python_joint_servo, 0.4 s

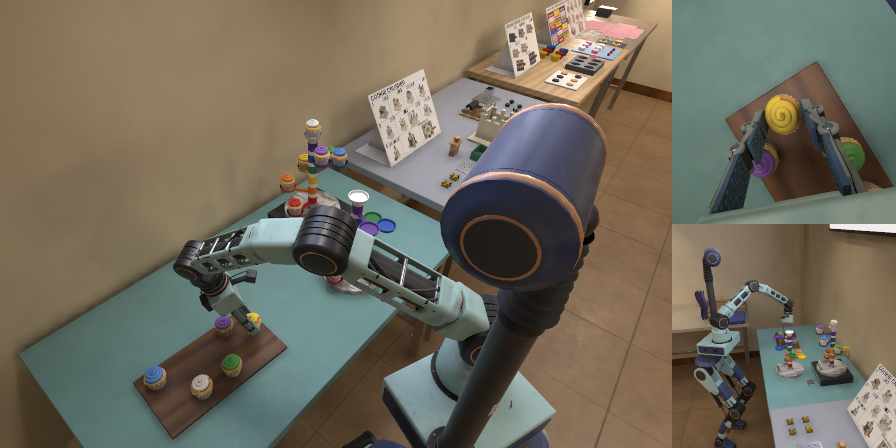R joints -58 53 -19 76 1 67 134, 442 344 89, 0 -34 -94, -100 0 0, 45. Torso joints 326. Base. Camera -244 498 996, 66 -39 -64, -48 -88 4
arm.servo_j([-1.016, 0.925, -0.327, 1.325, 0.013, 1.165, 2.344])
arm.gripper.move(0.045)
torso.move(0.326)
base.move(0.000, 0.000, 0.000)

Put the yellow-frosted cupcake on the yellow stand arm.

arm.servo_j([-1.018, 0.919, -0.329, 1.321, 0.012, 1.178, 2.343])
